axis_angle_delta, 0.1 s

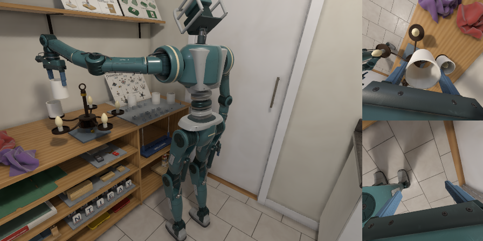R 83 -329 482, 0 0 -100, 0 -100 0, 110. L 472 617 1151, 0 -1 -100, 90 43 0, 76. Base. Camera -737 833 1421, 67 -62 -41, -67 -74 5

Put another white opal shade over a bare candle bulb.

right position: 0.0 -0.1 0.0; rotation: 0.83 -0.55 -0.06 0.1
left position: 0.0 -0.1 0.1; rotation: 0.86 0.51 0.07 0.1; gripper: 6.6
base: -1.2 0.6 3.5
